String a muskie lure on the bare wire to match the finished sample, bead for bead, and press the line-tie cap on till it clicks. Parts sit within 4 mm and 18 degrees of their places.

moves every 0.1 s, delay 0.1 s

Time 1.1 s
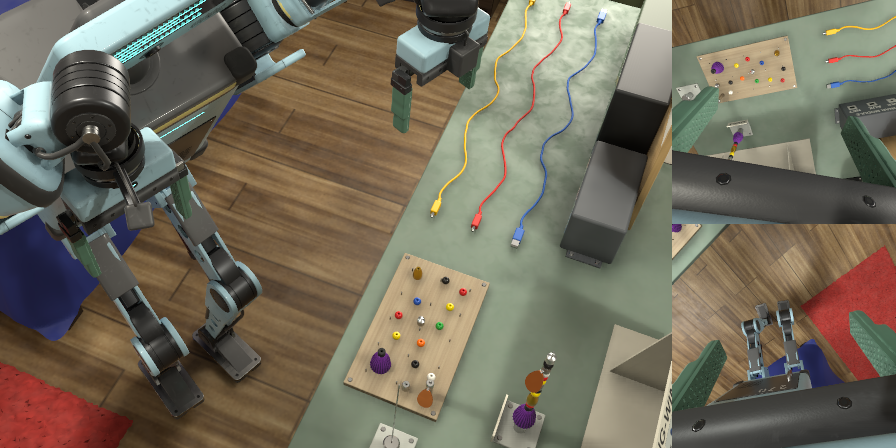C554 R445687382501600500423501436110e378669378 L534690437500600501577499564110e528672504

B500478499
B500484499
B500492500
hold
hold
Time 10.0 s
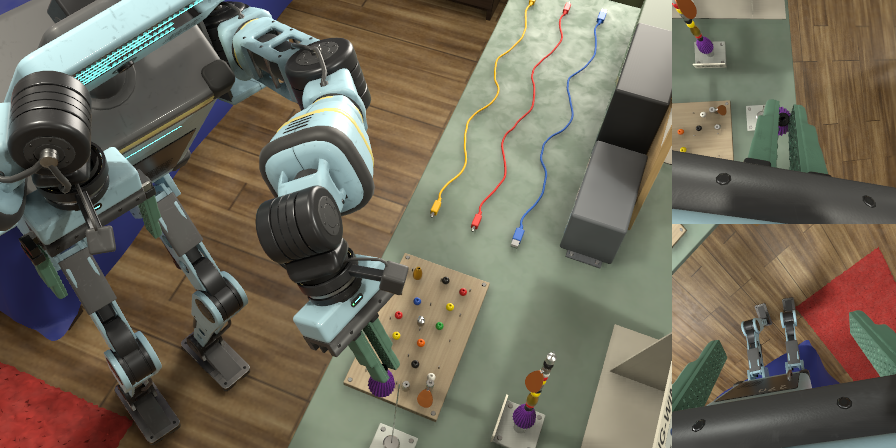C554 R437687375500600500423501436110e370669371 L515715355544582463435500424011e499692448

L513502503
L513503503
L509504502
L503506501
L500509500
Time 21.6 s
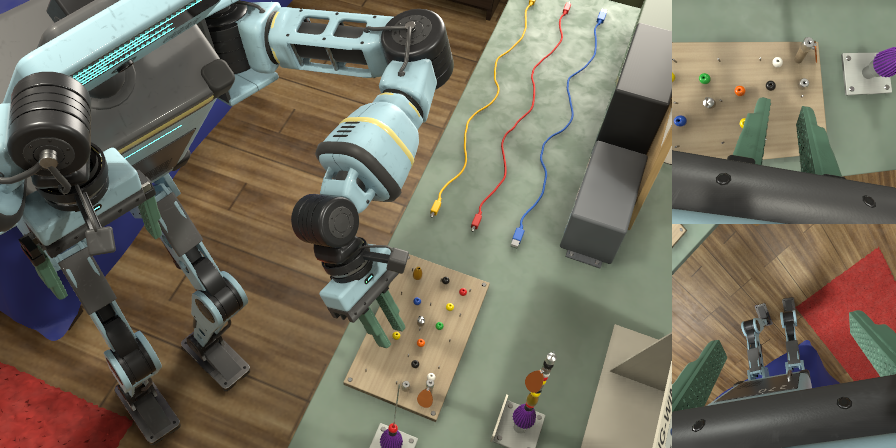C554 R437687375501600501423501436110e370669371 L523766396544582463436500423025e534707483

L517507548
L517507548e509507551
L516507544e505505548
L514508537
L513509527
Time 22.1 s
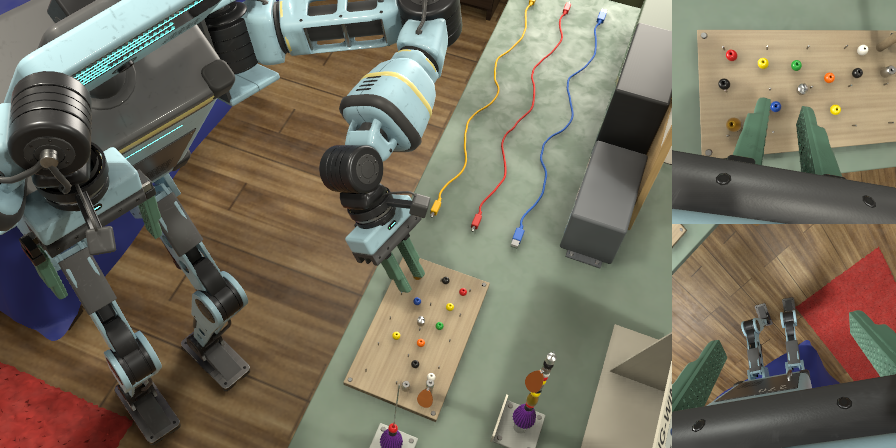C554 R437687375501600500423501436110e370669371 L532770421544582463436500423025e540710509

L510512517
L507510509
hold
hold
hold
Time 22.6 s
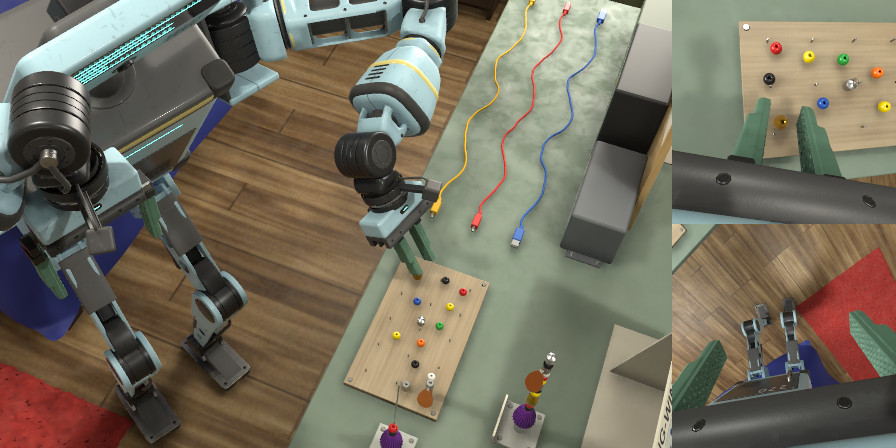C554 R437687375501600500423501436110e370669371 L537774429544582463436500423025e540714519

L500505500
L499510500
L499512500
L499512500
L500511500
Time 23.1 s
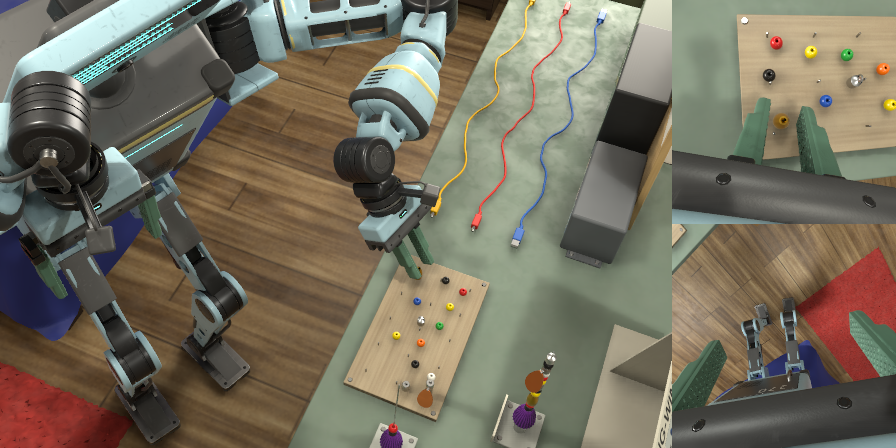C554 R437687375501600500423501436110e370669371 L536777429544582463436500423025e541716519

L500508500
L500504500
hold
L500500500
L500500500500500500485
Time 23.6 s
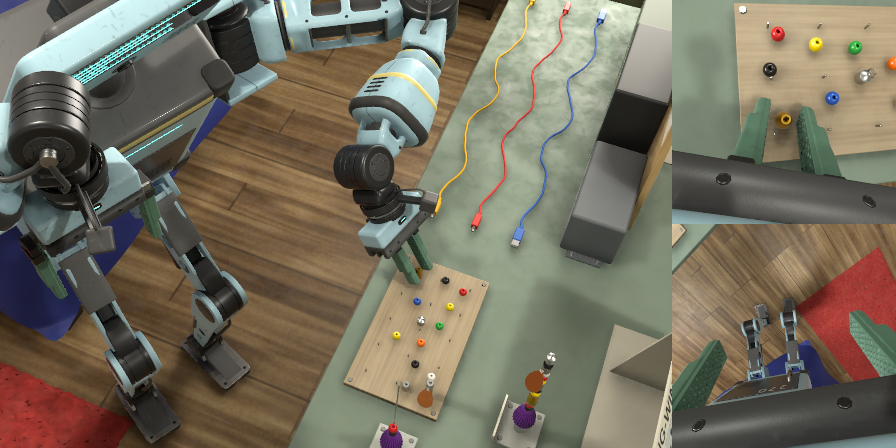C554 R437687375501600500423501436110e370669371 L536781429544582463436500423025e541717518

hold
hold
hold
L500496500
L499488498500500500495e499492499
L497478490e499486492
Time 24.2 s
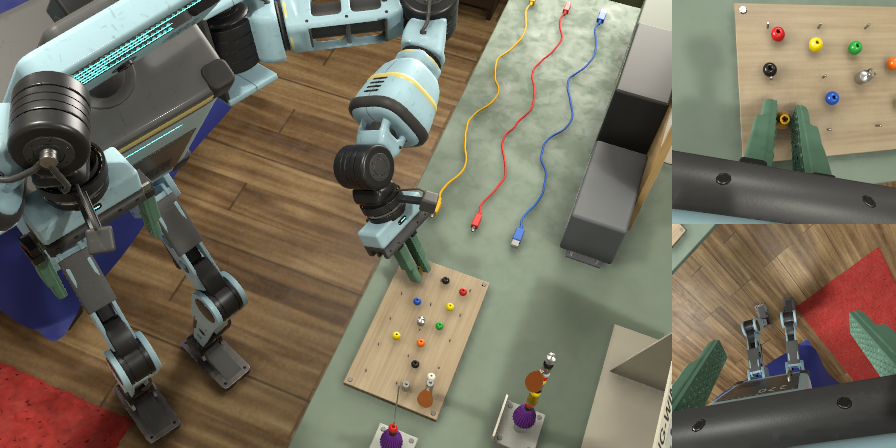C554 R437687375500600500423501436110e370669371 L536780429544582463436500423014e541717518

L493470477e498481477
L490466466
L488465461
L488466459
L488468459
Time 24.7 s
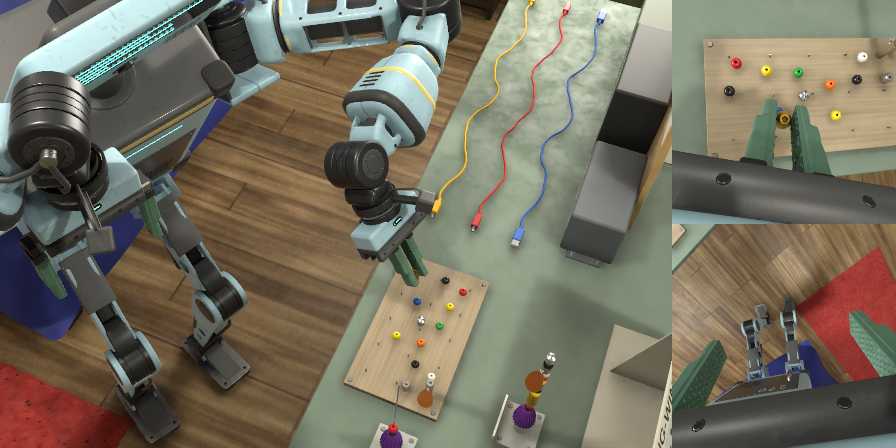C554 R437687375500600500423501436110e370669371 L532765416544582463436500423014e539708506

L487469459e487480461
L487468458
L487468458
L488469459
L488468458
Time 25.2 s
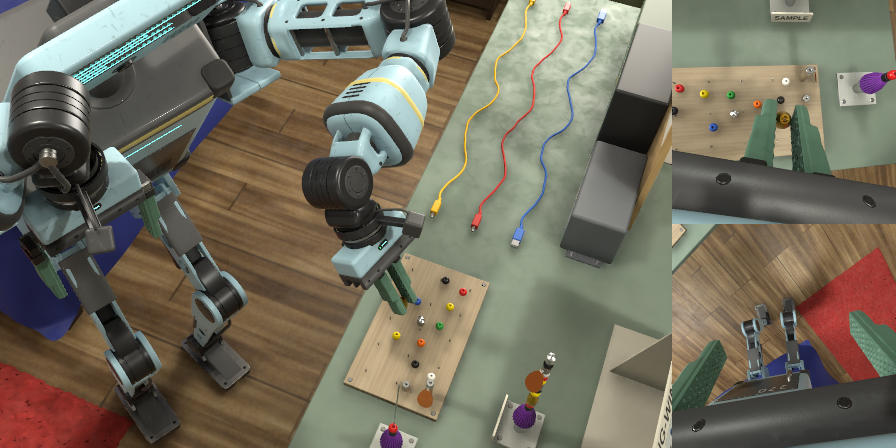C554 R437687375500600500423501436110e370669371 L525748394544582464436500423014e532698484

L487469458
L488470460
L491472462
L494476465
L497481469
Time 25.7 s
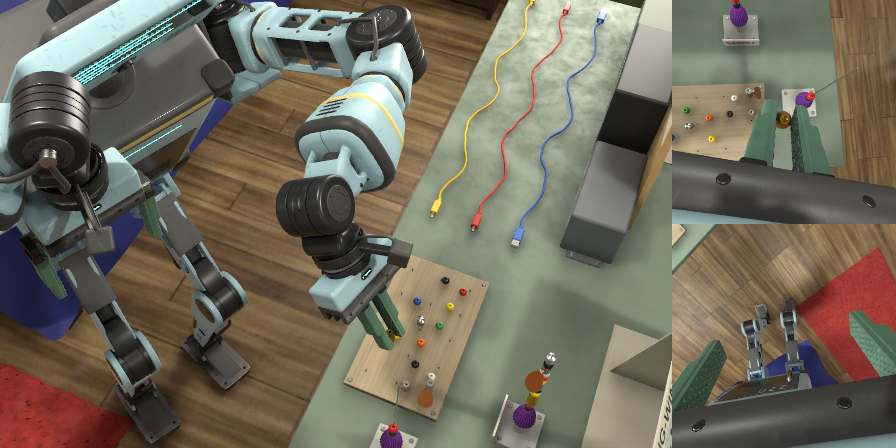C554 R437687375500600500423501436110e370669371 L519731372544582464436500423014e518693465

L500485473
L503490478
L504494485
hold
L501499499
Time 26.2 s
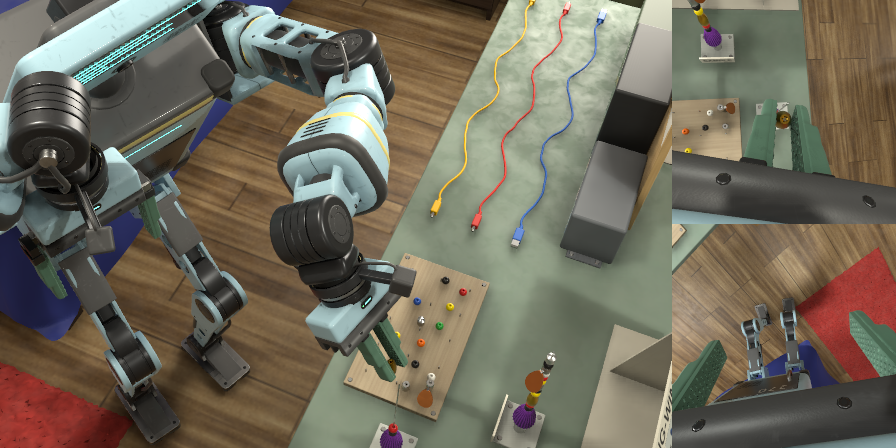C554 R437687375500600500423501436110e370669371 L518724359544582464436500423014e507693453

hold
hold
hold
L503501495
L507502492
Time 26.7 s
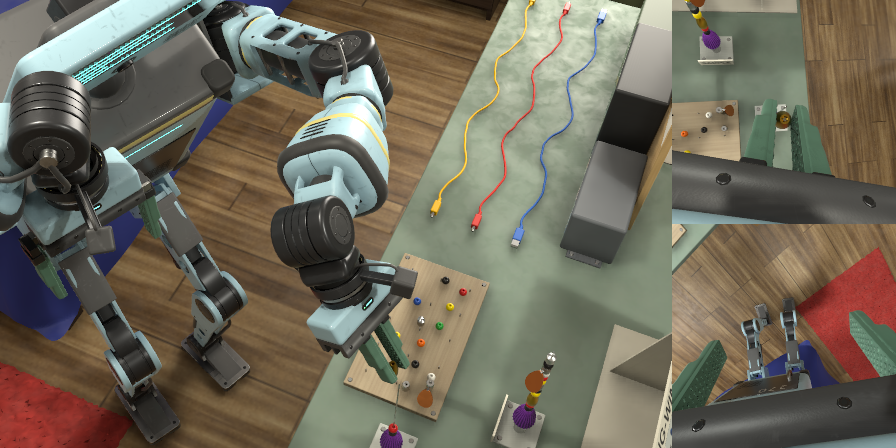C554 R437687375501600500423501436110e370669371 L519724358544582463436500423014e507693453

L506505492
L503506495
L501507498
L500509500
L500516501
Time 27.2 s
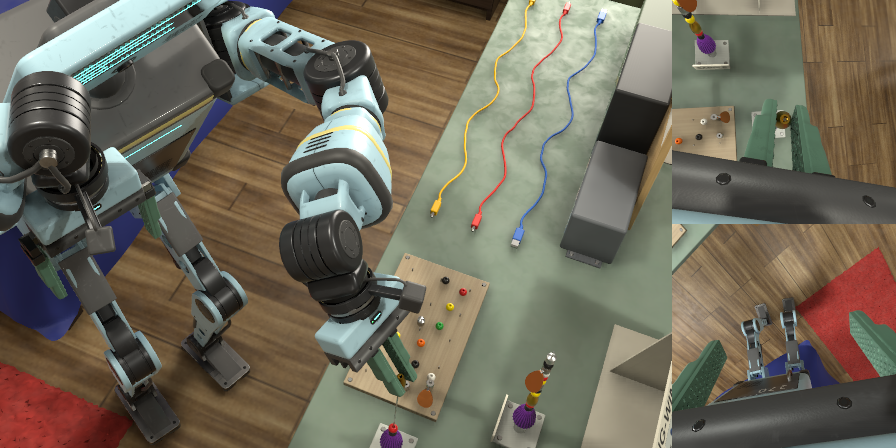C554 R437687375501600500423501436110e370669371 L521727356544582463436500423014e505695451

L500522500
L500532500e508510502
L500541500e509513503
L500548500
L500548500
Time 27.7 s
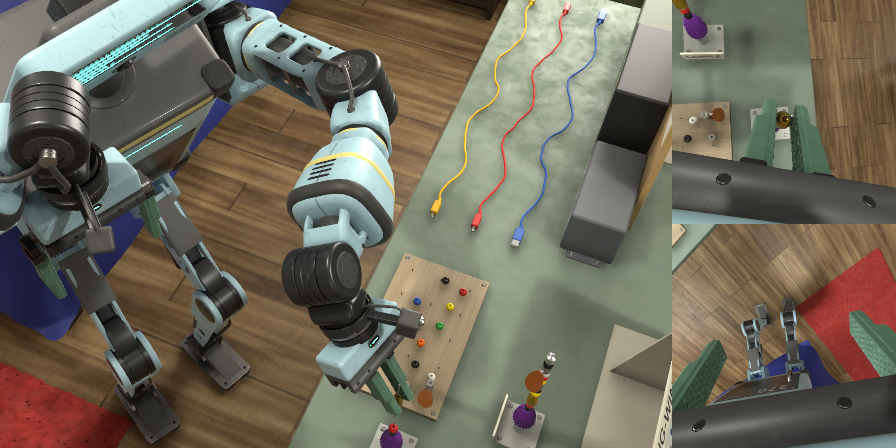C554 R437687375501600500423501436110e370669371 L521741356544582463436500423014e509700451

L500539500
L499527500
L499513500
hold
hold
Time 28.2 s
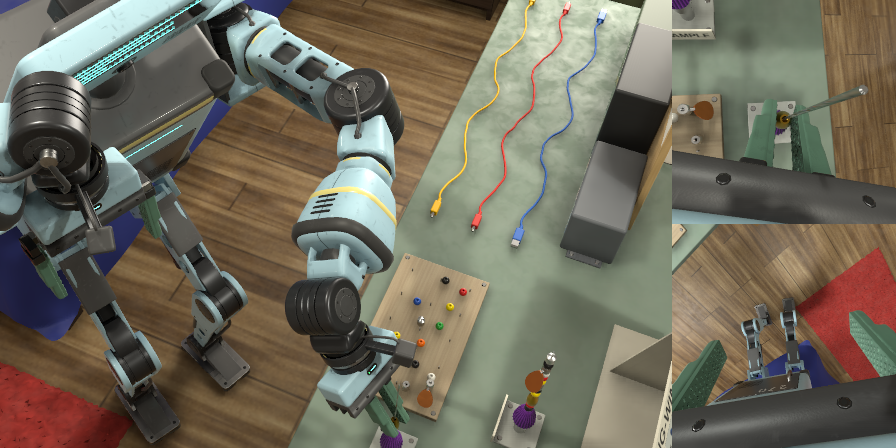C554 R437687375501600500423501436110e370669371 L521759356544582463436500423014e512708451

hold
hold
L500500500500500500511
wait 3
L497498503
L492496508
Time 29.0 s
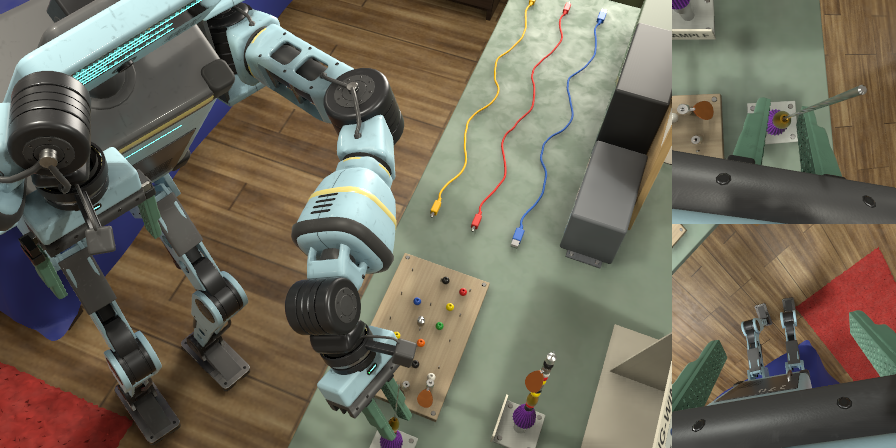C554 R437687375501600500423501436110e370669371 L521759356544582463436500423025e512708451

L487493518
L482493530
L486499539
L496509544
L506517545
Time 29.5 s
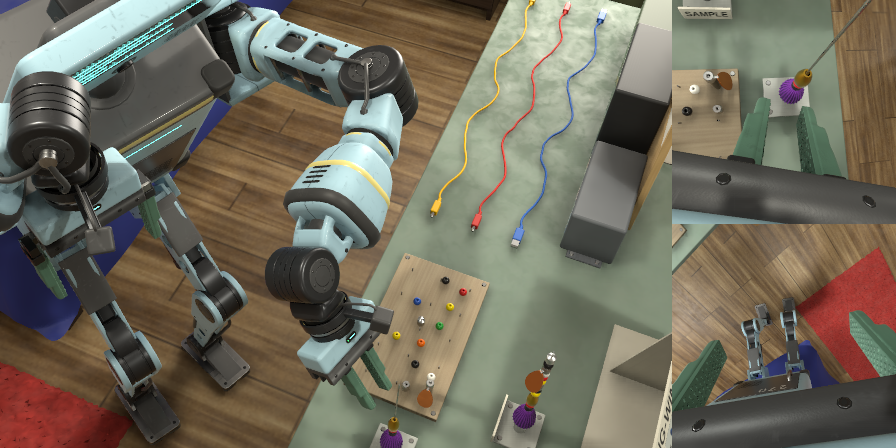C554 R437687375501600500423501436110e370669371 L514756368544582463436500423025e518703459

L512522543e523502533
L514524541e522504535
L515524541e520507534
L515524539
L513522532
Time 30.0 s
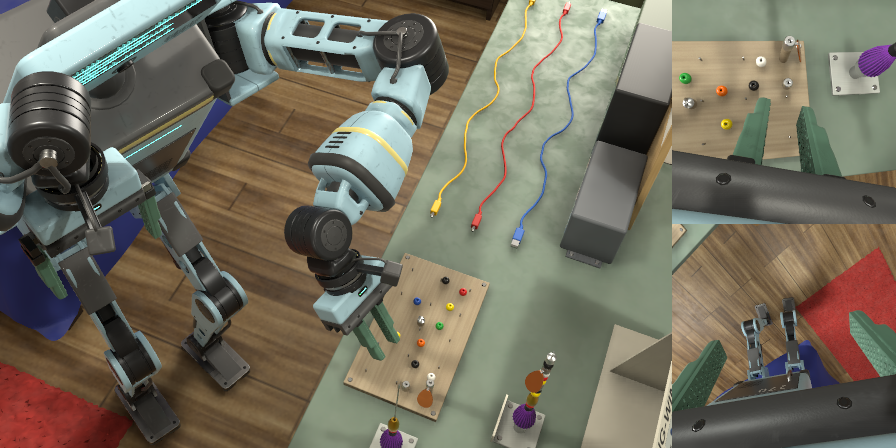C554 R437687375501600501423501436110e370669371 L520767391544582463436500423025e531705477

L511521523
L508518512
L505512506
L503505502
hold
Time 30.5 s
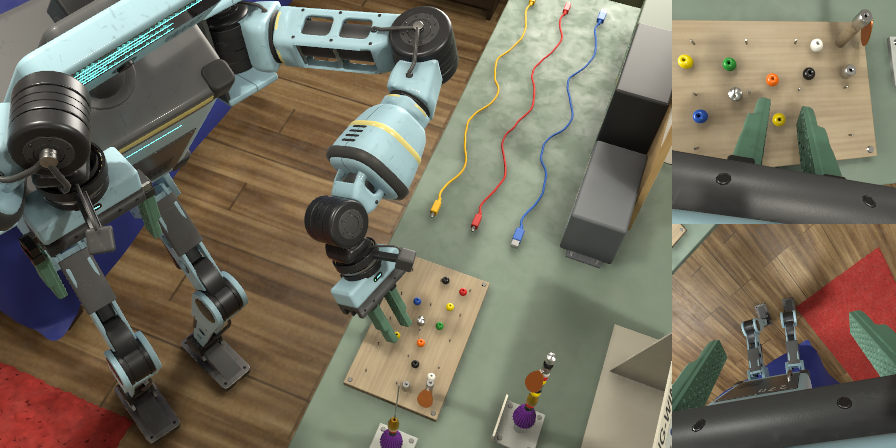C554 R437687375501600500423501436110e370669371 L526777401544582463436500423025e536711486

hold
hold
L500504500
L500509500
L500510500
L500508499
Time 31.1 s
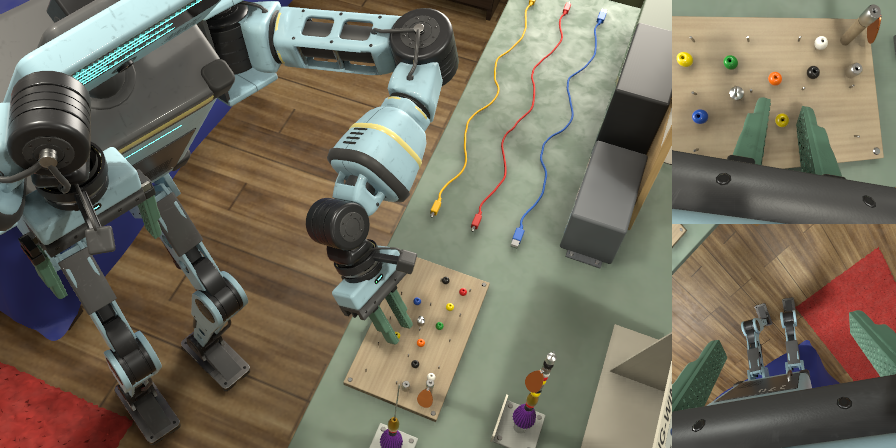C554 R437687375501600500423501436110e370669371 L526779401544582463436500423025e536712486

hold
hold
hold
L500500500500501500483
hold
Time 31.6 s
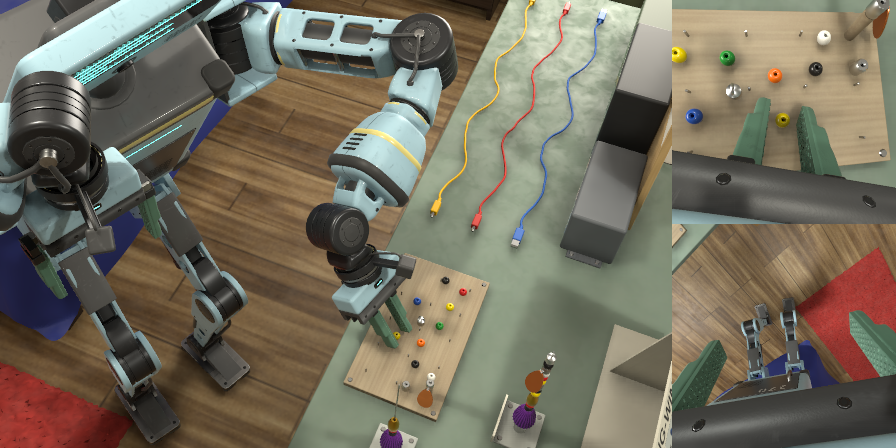C554 R437687375501600500423501436110e370669371 L526781401544582463436500423025e536713486

hold
hold
L500495500
L500486498500500500496e498490500
L498475491e495484495
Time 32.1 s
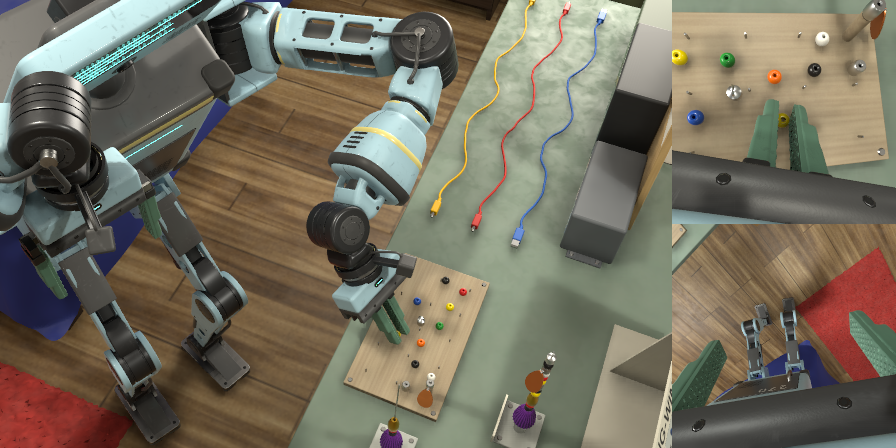C554 R437687375500600500423501436110e370669371 L526780401544582463435500424011e536713486

L494463480e491480487
L492457472e487480479
L491458468e485482476
L490458466e482481474
L490458465
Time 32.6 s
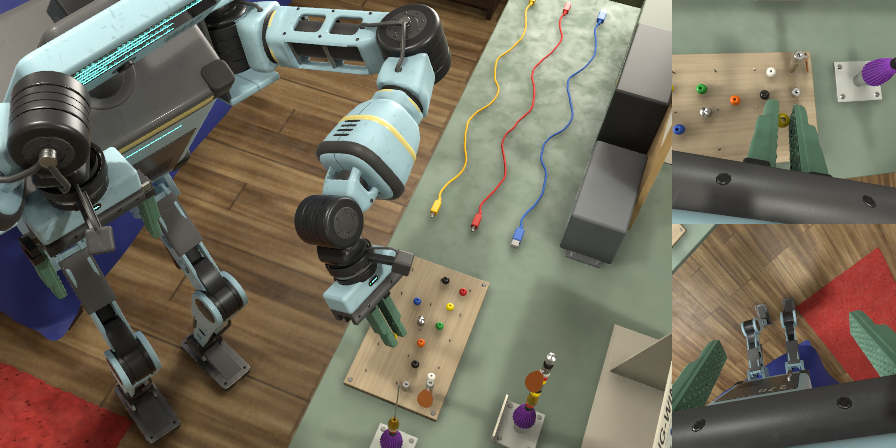C554 R437687375500600500423501436110e370669371 L522760388544582463435500424011e531703479

L490459465
L490459465
L492461467
L495465470499499500500
L499469473
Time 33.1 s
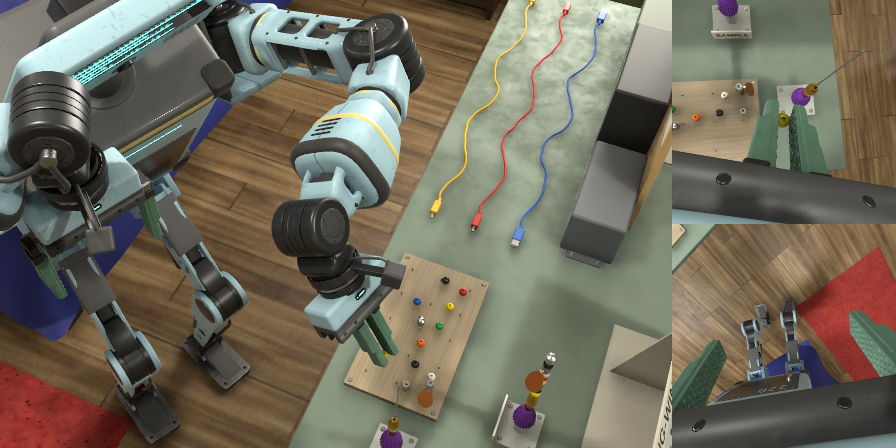C554 R437687375500600500423501436110e370669371 L517740372544582463435500424011e519695464

L502472476
L504477480
L506482483
L505488488
L502494495
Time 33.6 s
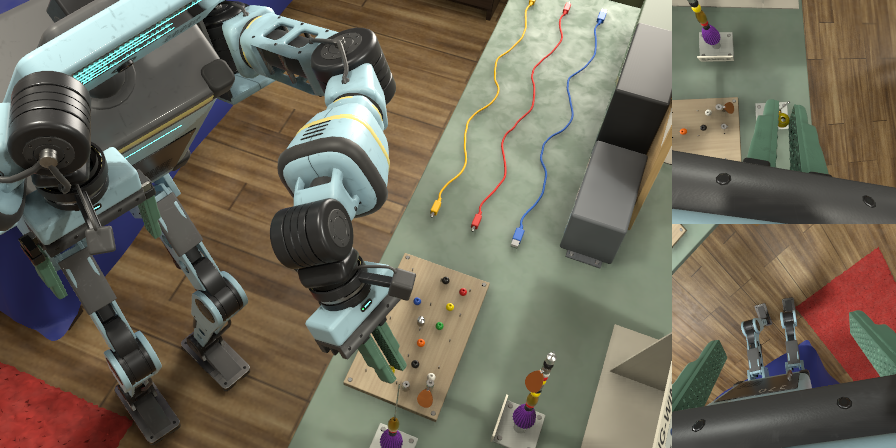C554 R437687375500600500423501436110e370669371 L518725359544582464436500423011e508693454

hold
hold
hold
hold
L504501496
L508503493
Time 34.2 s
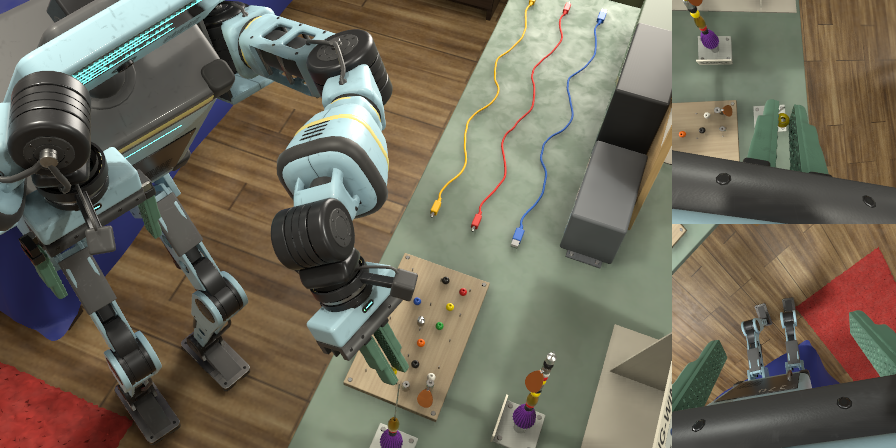C554 R437687375501600500423501436110e370669371 L519724358544582463436500423011e506693453

L506505493
L503506496
L501508499
L500512500
L500523500
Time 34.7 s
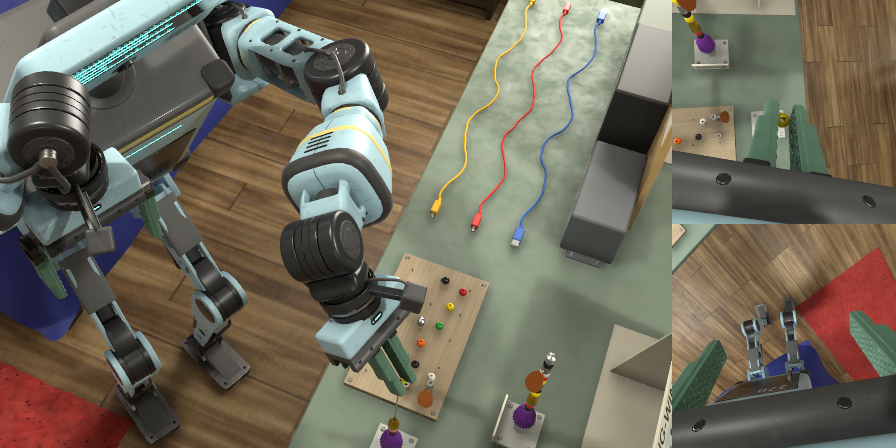C554 R437687375501600500423501436110e370669371 L521727355544582463436500423011e505695451

L500534500
L500544500
L500546500e508516499
L500538500
L499526500
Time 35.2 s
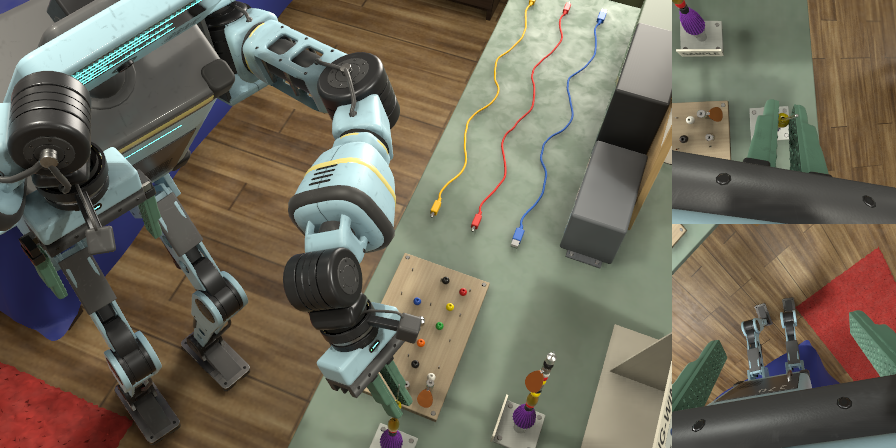C554 R437687375501600500423501436110e370669371 L521746355544582463436500423011e510702451

L499513501
hold
L500500500
hold
L500500500500500500511
hold
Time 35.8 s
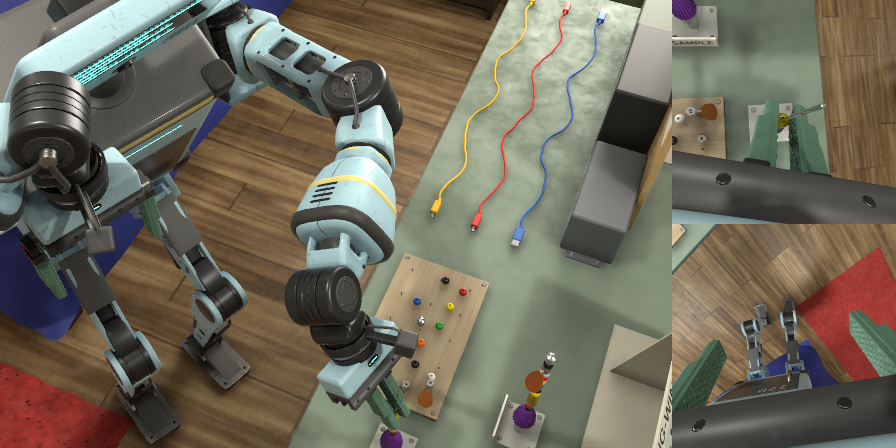C554 R437687375501600500423501436110e370669371 L521753356544582463436500423011e511705451

hold
hold
L499499501
L494496506
L488494514
L486497527
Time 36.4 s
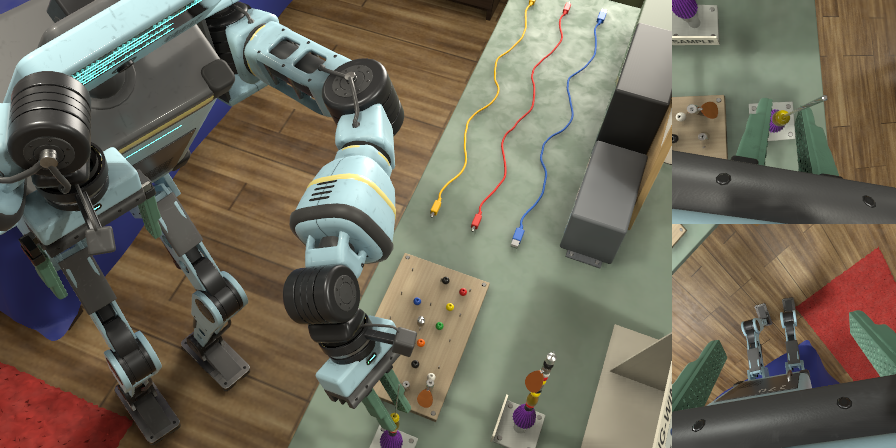C554 R437687375500600500423501436110e370669371 L520752357544582463436500423022e512704452

L489504538
L503517541
L517529538
L525535535501500501500
L526535533e522512530
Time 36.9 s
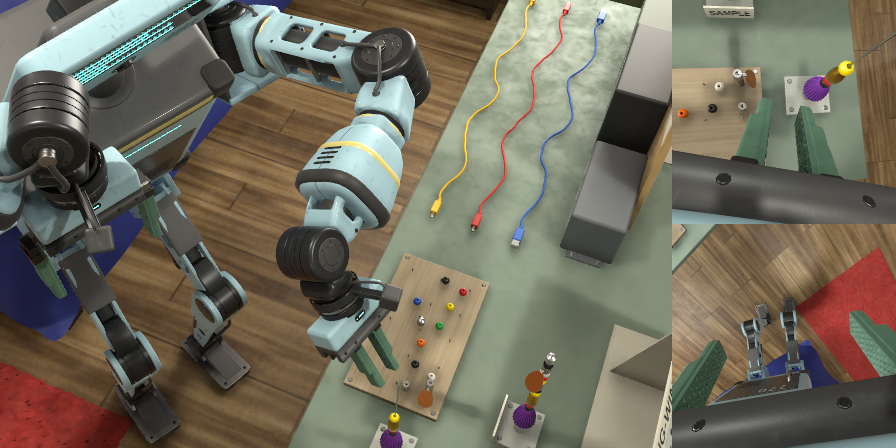C554 R437687375501600500423501436110e370669371 L519758375544581463436500423022e523703466

L524533529
L520529523
L515525514
L511520507
L505511503
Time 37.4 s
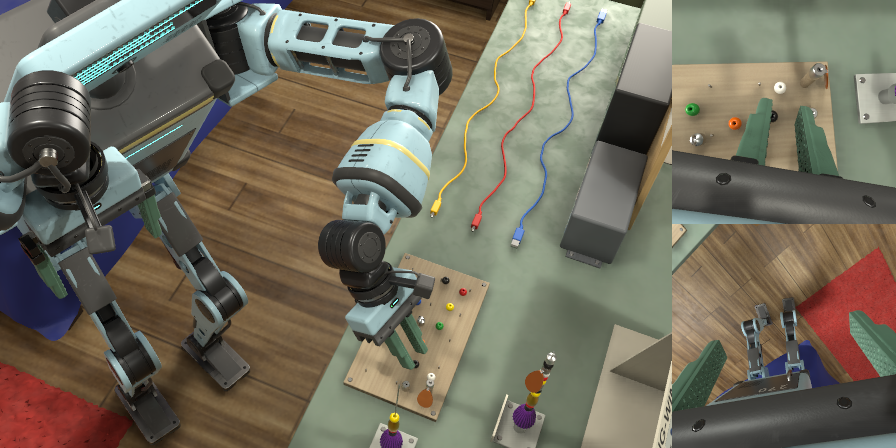C554 R437687375501600500423501436110e370669371 L531775388544582463436500423022e533710478

L502503501
hold
hold
L500505500
L500509500
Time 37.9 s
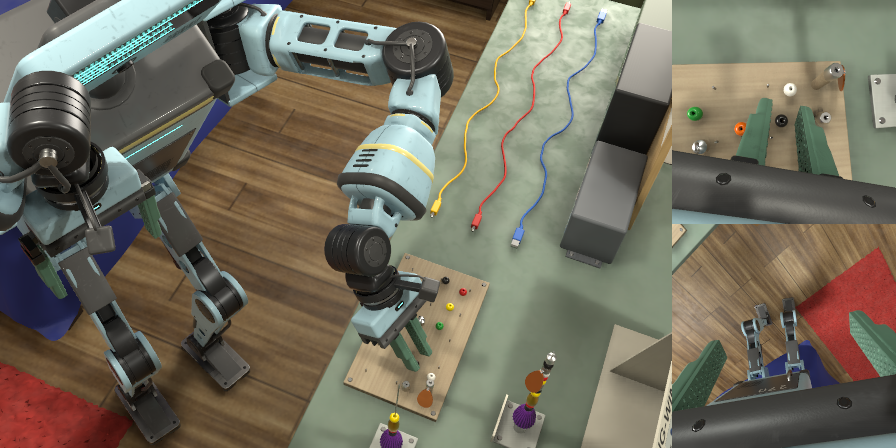C554 R437687375501600500423501436110e370669371 L532778389544582463436500423022e533712479

L500510500
L500507499
L500504500
hold
hold
